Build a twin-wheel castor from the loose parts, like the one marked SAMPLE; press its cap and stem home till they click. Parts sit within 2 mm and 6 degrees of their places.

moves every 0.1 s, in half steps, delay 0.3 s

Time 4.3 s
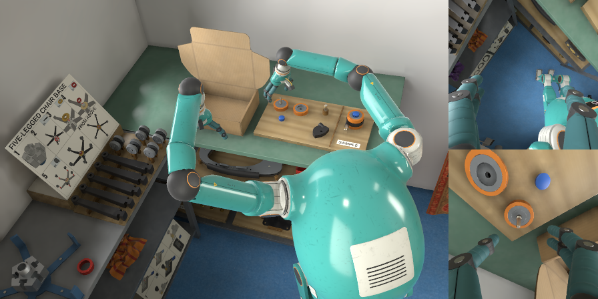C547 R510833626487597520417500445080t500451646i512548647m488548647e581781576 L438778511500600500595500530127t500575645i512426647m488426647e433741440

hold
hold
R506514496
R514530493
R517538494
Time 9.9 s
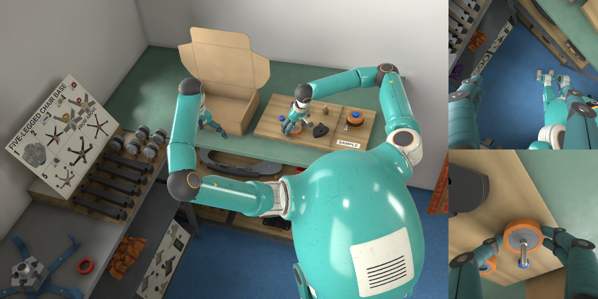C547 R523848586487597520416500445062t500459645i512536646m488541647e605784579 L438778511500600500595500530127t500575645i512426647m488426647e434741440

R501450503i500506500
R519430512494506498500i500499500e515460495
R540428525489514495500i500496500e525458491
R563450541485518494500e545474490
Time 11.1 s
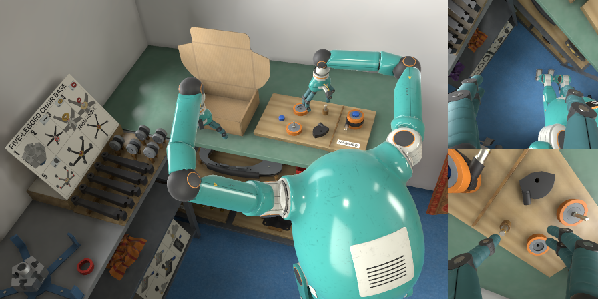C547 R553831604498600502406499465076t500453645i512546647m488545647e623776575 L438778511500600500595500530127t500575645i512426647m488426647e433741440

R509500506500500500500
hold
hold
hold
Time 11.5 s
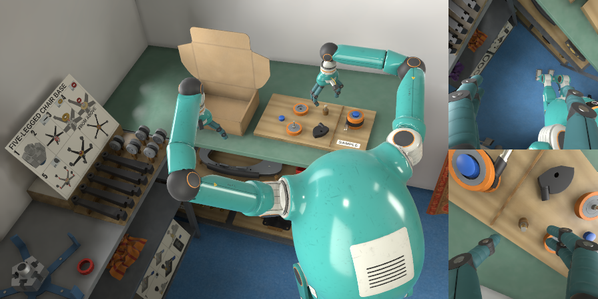C547 R559830608500600500405500468076t500453645i512546647m488545647e625776574 L438778511500600500595500530127t500575645i512426647m488426647e433741440

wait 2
R500506500t500508500i500492500m500492500
R501512498t500511500i500488500m500488500
R501516498t500512500i500488500m500488500
R501516498t500512500i500488500m500488500
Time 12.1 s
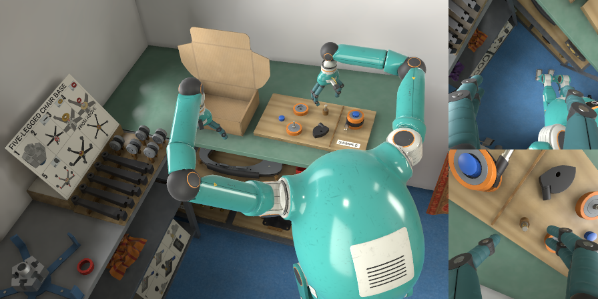C547 R559830608500600500405500468076t500453645i512546647m488545647e625776574 L438778511500600500595500530127t500575645i512426647m488426647e433741440

R499516497t500512500i500488500m500488500
R499516497t500512500i500488500m500487500
R501518498t500512500i500488500m500488500
R500520500t500503499i500498499m500497499
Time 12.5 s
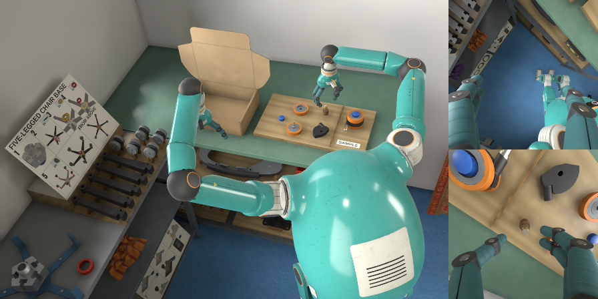C547 R559834608500600500405500468047t500467646i512532647m488531647e626778575 L438778511500600500595500530127t500575645i512426647m488426647e433741440

R500520500t500507498i500494498m500494498
R500520500t500501500i500499500m500498500
R500518500t500506499i500495499m500495499
R500516500t500509497i500493498m500492498
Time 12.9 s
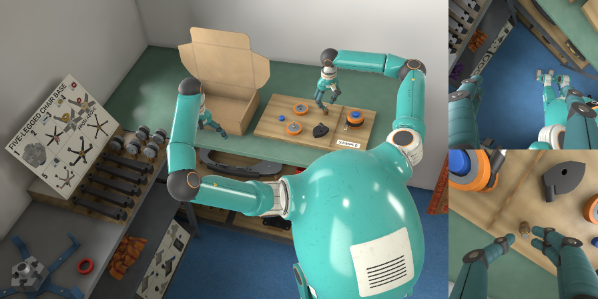C547 R559838607500600500405500468026t500478645i512522646m488520647e626780575 L438778511500600500595500530127t500575645i512426647m488426647e433741440

Rt500500501i500501500m500499500
Rt500503500i500498500m500497500
Rt500495502i500502502m500504502
R500500500t500497501m500503501
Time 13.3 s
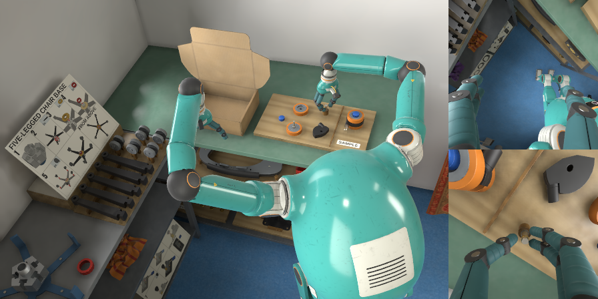C547 R559842607500600500405500468012t500486643i512516645m488514645e626781575 L438778511500600500595500530127t500575645i512426647m488426647e433741440

Rt500502501i500499501m500498501
Ri500496500m500495500
Ri500495500
Rt500505500i500495500m500495500
Rt500505500i500495500m500495500
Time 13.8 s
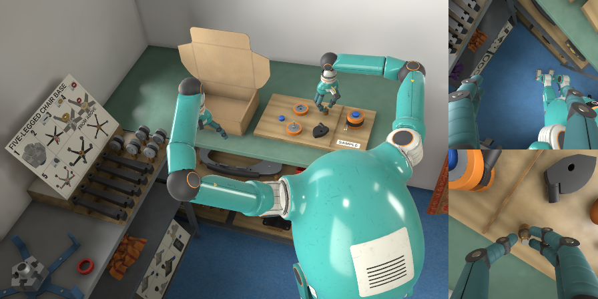C547 R559842607500600500405500468015t500484645i512517647m488515647e626781575 L438778511500600500595500530127t500575645i512426647m488426647e433741440

Ri500495500m500495500
Rt500499500i500495500m500499500
Rt500499500i500495500
Rt500502500i500499500m500498499
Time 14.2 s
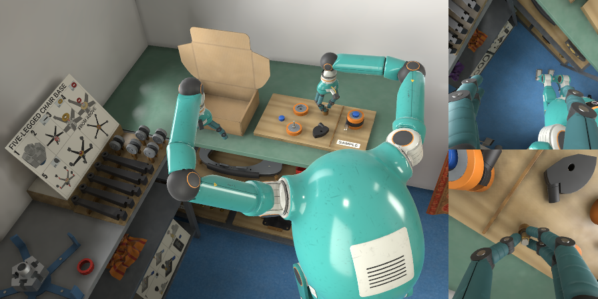C547 R559842607500600500405500468004t500489646i512511647m488510647e626781575 L438778511500600500595500530127t500575645i512426647m488426647e433741440

Rt500506498i500499499m500495498
R500496500
R500478500i500498499
R498454499i500497499e497476497
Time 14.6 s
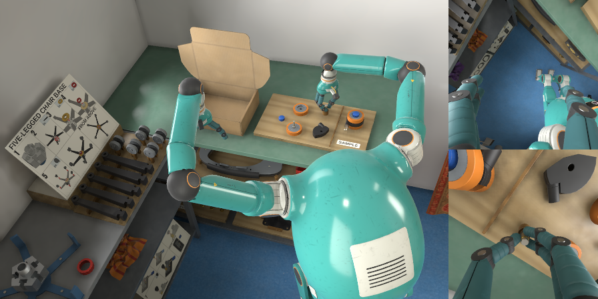C547 R559842607500600500405500468003t500489646i512508647m488509647e626781575 L438778511500600500595500530127t500575645i512426647m488426647e433741440

R493440495498494506500e500472496
R485434489494488510500e497476497
R466434477491480516500e494482498
R446436463490472524500e491490501
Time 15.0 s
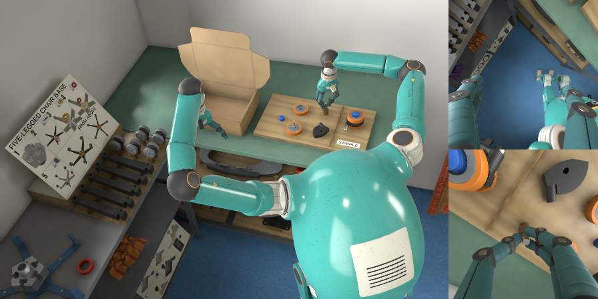C547 R559835607500600500405500468001t500490645i512509647m488508647e626777574 L438778511500600500595500530127t500575645i512426647m488426647e433741440

R433442453491470529500e488492502
R427444451491470529500
R423446449492470529500
R424446447493470532500
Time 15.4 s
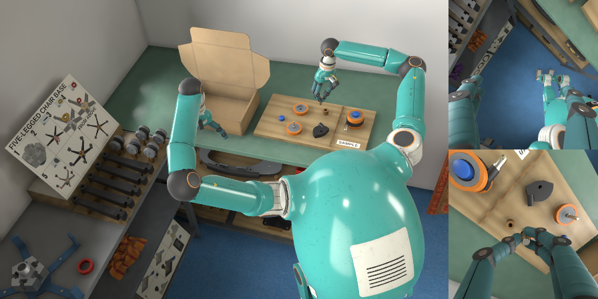C547 R550821601485599492413483453001t500490645i512509647m488508647e624774574 L438778511500600500595500530127t500575645i512426647m488426647e434741440

R426446448493470532500
R426444448495470533500e474502507
R423446449499472534500e474498505
R424446447499474534500
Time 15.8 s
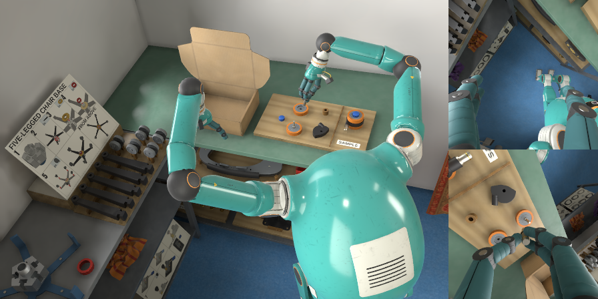C547 R535810591469593483430465438001t500490645i512509647m488508647e620774575 L438778511500600500595500530127t500575645i512426647m488426647e434741440

R426446448500474537500
R427446451502476538500
R434454456502480533500
R444460462502484527500e471502503
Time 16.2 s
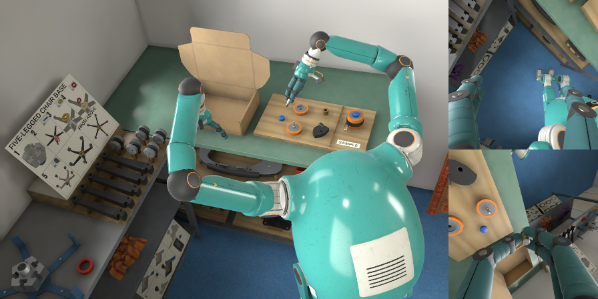C547 R516796578449581471458448425001t500490645i512509647m488508647e612775577 L438778511500600500595500530127t500575645i512426647m488426647e434741440

R461472473501490518500
R476482484
R488492493499498502500
R493496497
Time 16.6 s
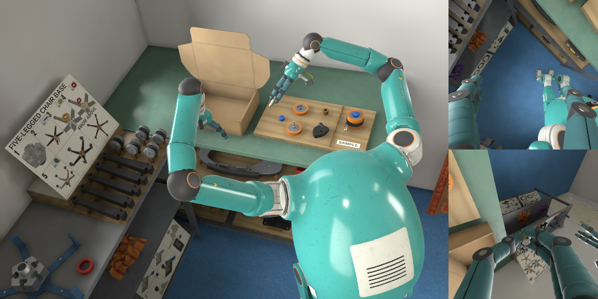C547 R502787569437569465482443420001t500490645i512509647m488508647e605776578 L438778511500600500595500530127t500575645i512426647m488426647e434741440

hold
R501498498
hold
R500500500
